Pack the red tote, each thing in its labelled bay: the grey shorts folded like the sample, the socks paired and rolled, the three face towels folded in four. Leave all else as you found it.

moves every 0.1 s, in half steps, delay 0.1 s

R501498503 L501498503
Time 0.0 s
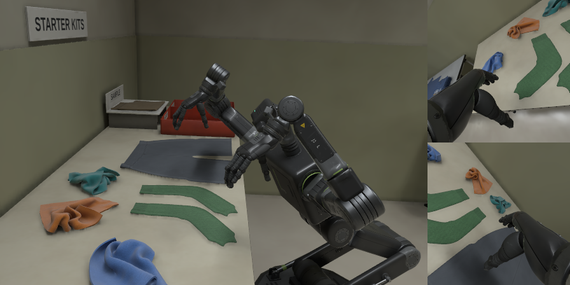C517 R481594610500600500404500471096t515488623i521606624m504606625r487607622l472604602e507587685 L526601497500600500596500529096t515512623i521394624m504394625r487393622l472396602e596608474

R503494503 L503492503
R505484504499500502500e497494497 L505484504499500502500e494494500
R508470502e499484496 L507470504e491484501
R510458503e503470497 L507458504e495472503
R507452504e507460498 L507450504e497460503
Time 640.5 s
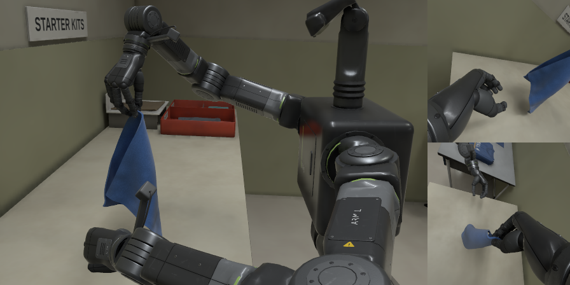C517 R452552480510597520454522414000t517537625i522551626m504551625r487547622l473549609e498541541 L455605420509550586599500489028t515475624i521431625m504432625r488431622l473429609e533567326

R513498500500464500500
R515498501500464500500
R514498502500464500500
R514498502500464500500e497496491
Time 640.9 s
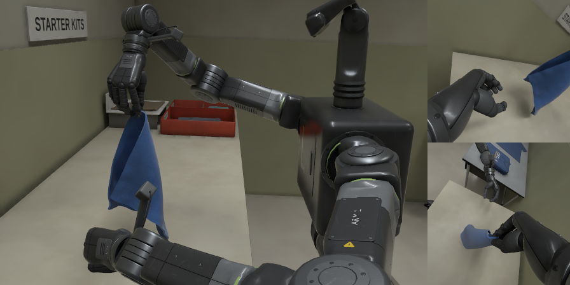C517 R453552480506597522473522406000t517537625i522551626m504550625r487547622l473549609e497542540 L455605420509550586599500489028t515475624i521431625m504432625r488431622l473429609e533567326

R514496502500464500500e500488494
R512496502500464500500e502482494
R512498502500464500500e502484494
R512498502501464498500e502484492
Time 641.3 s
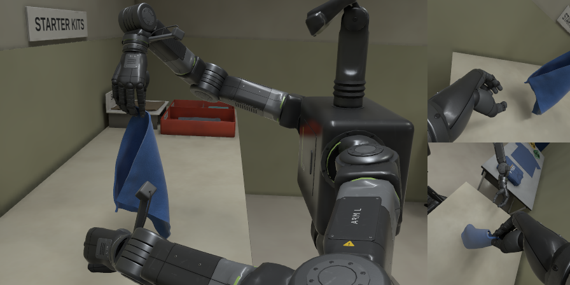C517 R455552480500597523499523403000t518537625i522551626m504550625r487547622l473549609e497541539 L455605420509550586599500489028t515475624i521431625m504432625r488431622l473429609e533567326

R512498502498466499500e503486497
R512498502498466499500e505478497
R511498504500468500500e504482495
R511496504500470500500e502482492
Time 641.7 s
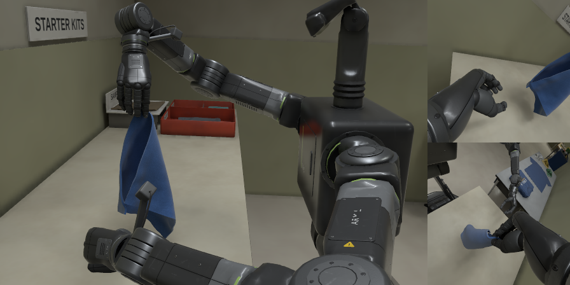C517 R457552480495598521521522405000t518538625i522551626m504550625r487547622l473549609e498538538 L455605420509550586599500489028t515475624i521431625m504432625r488431622l473429609e533567326

R510498503500472500500e501488492
R508498502500474500500e502484492
R508496502500478500500e501488492
R508500502500480500500e499492491
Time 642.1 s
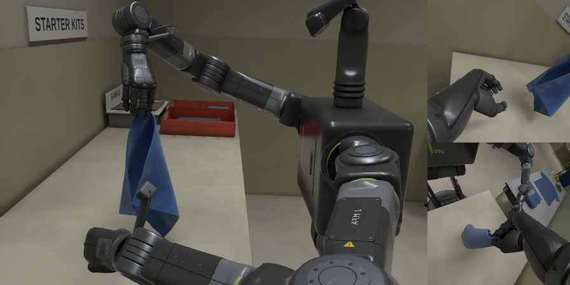C517 R458552480491598520537522410000t518538625i522552626m504550625r487547622l473549609e498535537 L455605420509550586599500489028t515475624i521431625m504432625r488431622l473429609e533567326

R506498502500484500500e499494491
R506498502500486500500
R506496502500488500500e503492497
R506498502500490500500
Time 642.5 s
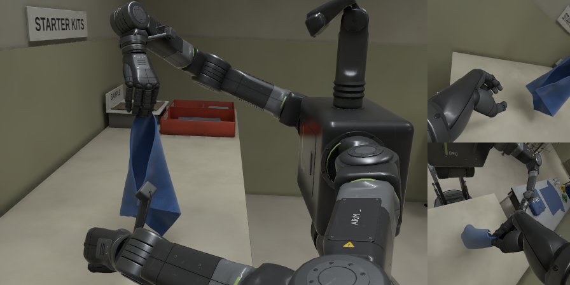C517 R459552480489597519549522416000t518538625i522552626m504550625r487547622l473549609e499534536 L455605420509550586599500489028t515475624i521431625m504432625r488431622l473429609e533567326

R503498503
hold
hold
hold
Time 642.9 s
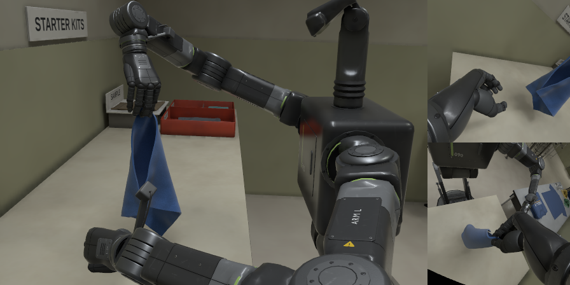C517 R459552480488597519553522418000t518538625i522552626m504550625r487547622l473549609e499533536 L455605420509550586599500489028t515475624i521431625m504432625r488431622l473429609e533567326

hold
hold
hold
hold
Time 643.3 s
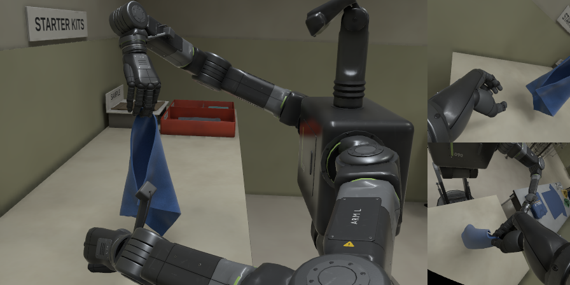C517 R459552480488597519553522418000t518538625i522552626m504550625r487547622l473549609e499533536 L455605420509550586599500489028t515475624i521431625m504432625r488431622l473429609e533567326

hold
hold
hold
hold
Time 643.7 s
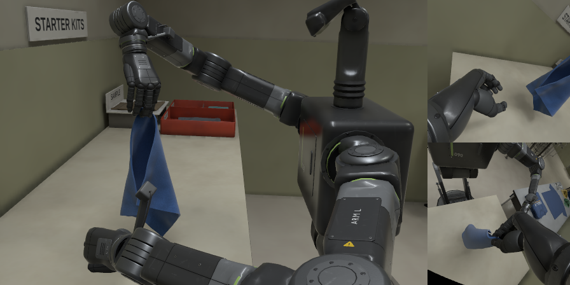C517 R459552480488597519553522418000t518538625i522552626m504550625r487547622l473549609e499533536 L455605420509550586599500489028t515475624i521431625m504432625r488431622l473429609e533567326

hold
L496494505498504499500
L489492507499508497500
L480488510497512497500
L473488512497514497500
L467482519494520498500
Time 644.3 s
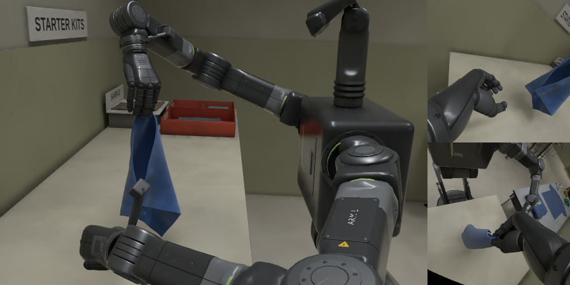C517 R459552480488597519553522418000t518538625i522552626m504550625r487547622l473549609e499533536 L454604420513550585599499486028t515475624i521431625m504432625r488431622l473429609e531568328

L465482522495524496500
L464480528493528496500
L465480531493530496500
L467478536493532496500
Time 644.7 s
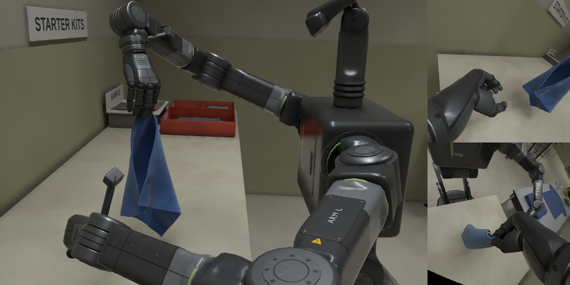C517 R459552480488597519553522418000t518538625i522552626m504550625r487547622l473549609e499533536 L447602424527553580595496470028t515475624i521431625m504432625r488431622l473429609e521570334

L471480537493532496500
L477480539493532496500
L481482540493532496500
L484484543491532495500
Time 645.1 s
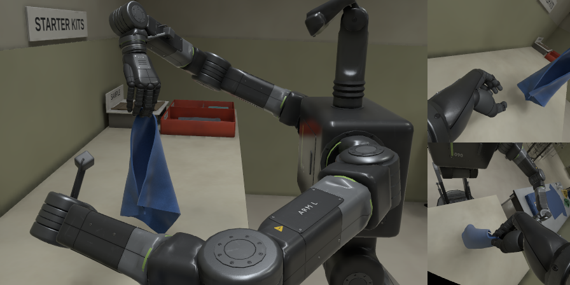C517 R459552480488597519553522418000t518538625i522552626m504550625r487547622l473549609e499533536 L442599429543555572588492454028t515475624i521431625m504432625r488431622l473429609e508570345

L488486544491532495500e440484579
L492488544493532496500e444482583
L498492546493534496500
L503492547493534496500
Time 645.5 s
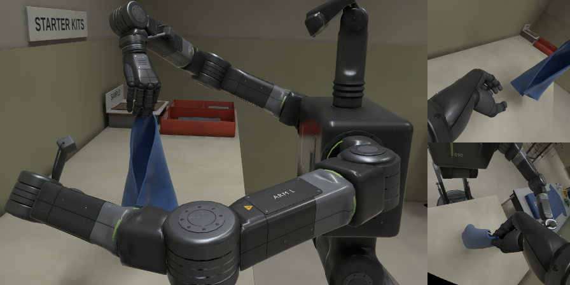C517 R459552480488597519553522418000t518538625i522552626m504550625r487547622l473549609e499533536 L439596437561556556574485435028t515475624i521431625m504432625r488431622l473429609e497568359

L509492551491532495500
L516494554491532495500
L522494556493532496500
L527496553493530496500
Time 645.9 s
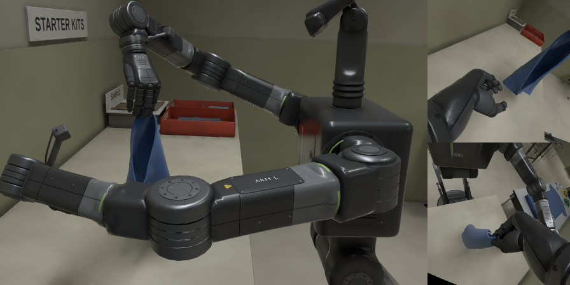C517 R459552480488597519553522418000t518538625i522552626m504550625r487547622l473549609e499533536 L440595446573556539558480421028t515475624i521431625m504432625r488431622l473429609e489566376

L530496550493528496500
L530498543494524498500
L527496538496520499500
L522498528496514499500
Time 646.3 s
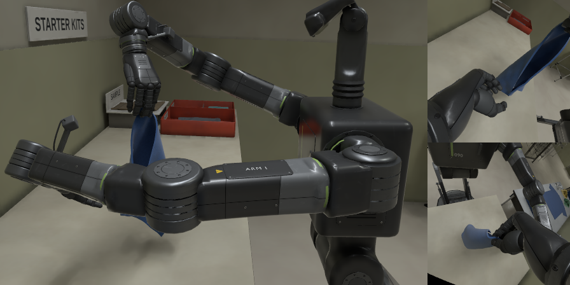C517 R459552481488597519553522418000t518538625i522552626m504550625r487547622l473549609e499533536 L445595455580555522541475413028t515475624i521431625m504432625r488431622l473429609e486564390

L517498520497510497500
L511498510
L507498504500502500500
hold
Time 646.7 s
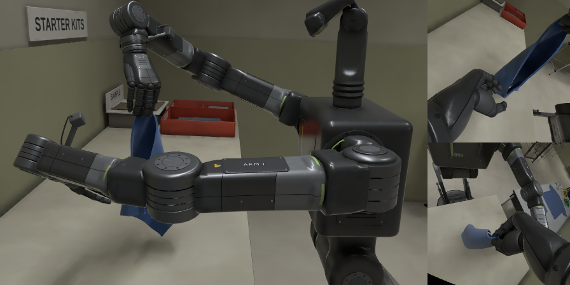C517 R459552481488597519553522418000t518538625i522552626m504550625r487547622l473549609e499533536 L448595459583554515534472410028t515475624i521431625m504432625r488431622l473429609e485564396

L503498499
hold
hold
L506500502
L510504503
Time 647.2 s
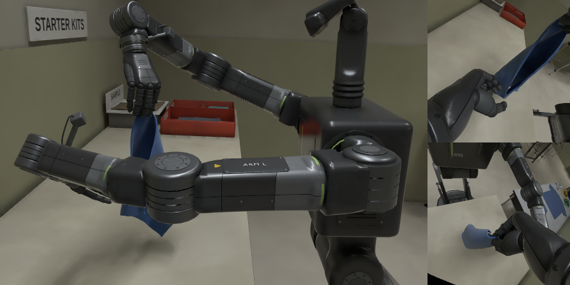C517 R459552480488597519553522418000t518538625i522552626m504550625r487547622l473549609e499533536 L448595459582555515534473410028t515475624i521431625m504432625r488431622l473429609e485564396

L515510505
L516512507
L520514509e500504487
L521514507
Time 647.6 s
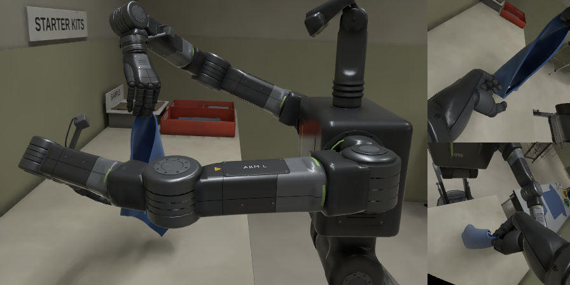C517 R459552480488597519553522418000t518538625i522552626m504550625r487547622l473549609e499533536 L450597460582555515534473410028t515475624i521431625m504432625r488431622l473429609e485566393

L523514506
L524512504
L524510504
L526508504
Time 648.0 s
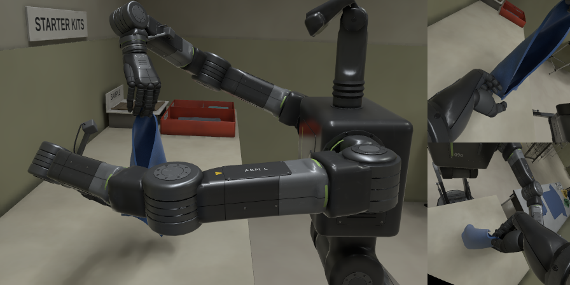C517 R459552481488597519553522418000t518538625i522552626m504550625r487547622l473549609e499533536 L454600461582555515534473410028t515475624i521431625m504432625r488431622l473429609e486567389

L527506507
L527504507
L525502506
L522500505
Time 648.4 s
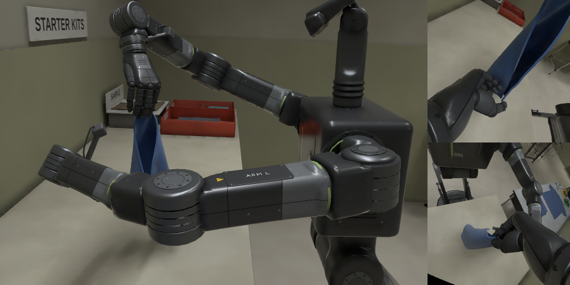C517 R459552480488597519553522418000t518538625i522552626m504550625r487547622l473549609e499533536 L458601462582555515534473410028t515475624i521431625m504432625r488431622l473429609e487568385

L516498503
L511498504
hold
hold
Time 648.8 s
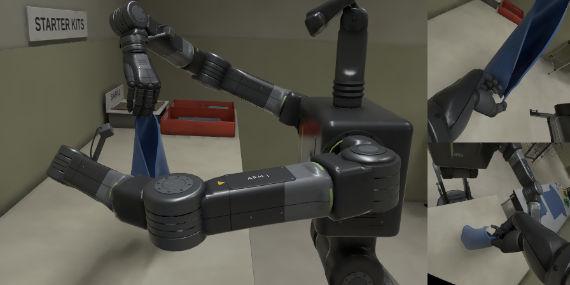C517 R459552480488597519553522418000t518538625i522552626m504550625r487547622l473549609e499533536 L461602463582555515534473410028t515475624i521431625m504432625r488431622l473429609e487569383

hold
hold
hold
L503498497
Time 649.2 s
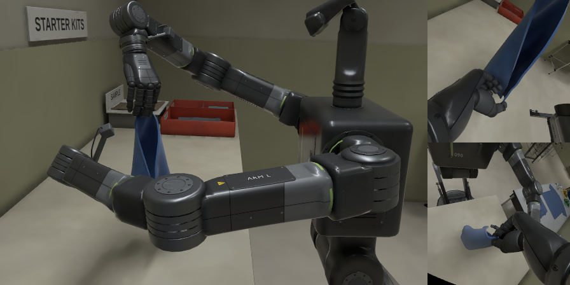C517 R459552480488597519553522418000t518538625i522552626m504550625r487547622l473549609e499533536 L461602463582555515534473410028t515475624i521431625m504432625r488431622l473429609e487569383

L501498496
hold
hold
hold
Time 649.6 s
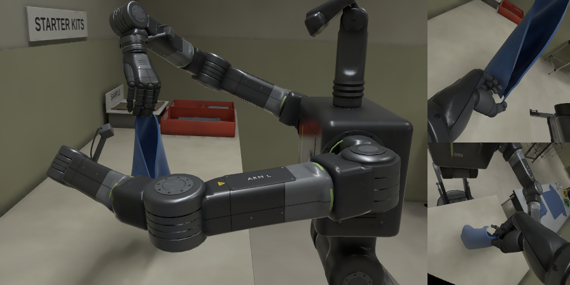C517 R459552480488597519553522418000t518538625i522552626m504550625r487547622l473549609e499533536 L461602463582555515534473410028t515475624i521431625m504432625r488431622l473429609e487569383

hold
hold
hold
hold
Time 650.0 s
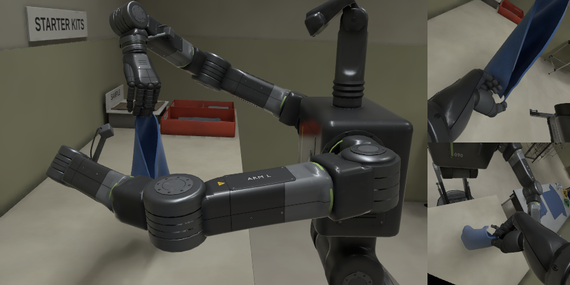C517 R459552480488597519553522418000t518538625i522552626m504550625r487547622l473549609e499533536 L461602463582555515534473410028t515475624i521431625m504432625r488431622l473429609e487569383

hold
hold
hold
hold
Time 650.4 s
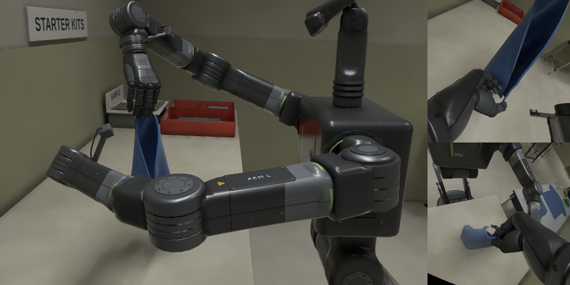C517 R459552480488597519553522418000t518538625i522552626m504550625r487547622l473549609e499533536 L461602463582555515534473410028t515475624i521431625m504432625r488431622l473429609e487569383

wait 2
L505498497
L507498492
L512498489
L514498488
L520498492
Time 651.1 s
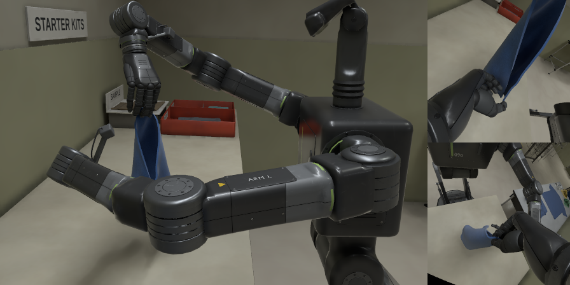C517 R459552481488597519553522418000t518538625i522552626m504550625r487547622l473549609e499533536 L462602462582555515534473410028t515475624i521431625m504432625r488431622l473429609e488569381

L521500494
L521502499
L521502500e501498490
L518502502e501494492
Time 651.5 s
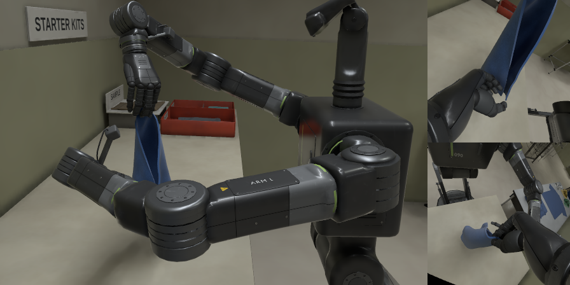C517 R459552480488597519553522418000t518538625i522552626m504550625r487547622l473549609e499533536 L465602461582555515534473410028t515475624i521431625m504432625r488431622l473429609e489570377

L515500501e499498496
L508500501e501502498
hold
hold
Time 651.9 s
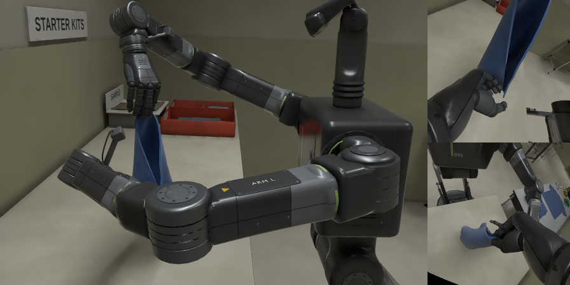C517 R459552480488597519553522418000t518538625i522552626m504550625r487547622l473549609e499533536 L468603461582555515534473410028t515475624i521431625m504432625r488431622l473429609e489569375

hold
hold
hold
hold
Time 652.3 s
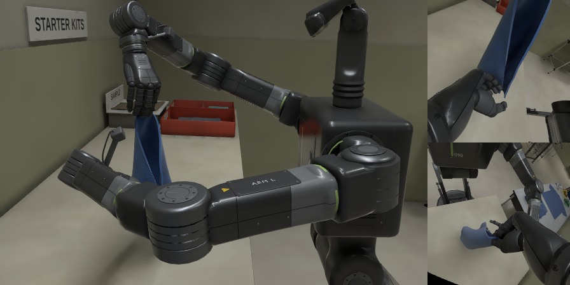C517 R459552480488597519553522418000t518538625i522552626m504550625r487547622l473549609e499533536 L468603461582555515534473410028t515475624i521431625m504432625r488431622l473429609e489569376

hold
hold
hold
hold
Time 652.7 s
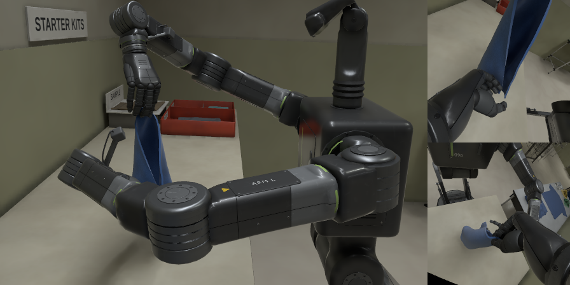C517 R459552480488597519553522418000t518538625i522552626m504550625r487547622l473549609e499533536 L468603461582555515534473410028t515475624i521431625m504432625r488431622l473429609e489569376

hold
hold
hold
hold
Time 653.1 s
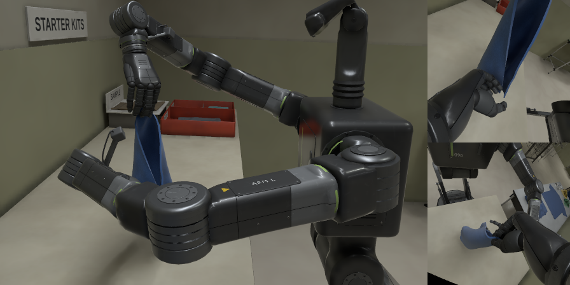C517 R459552480488597519553522418000t518538625i522552626m504550625r487547622l473549609e499533536 L468603461582555515534473410028t515475624i521431625m504432625r488431622l473429609e489569376

hold
hold
hold
hold
hold
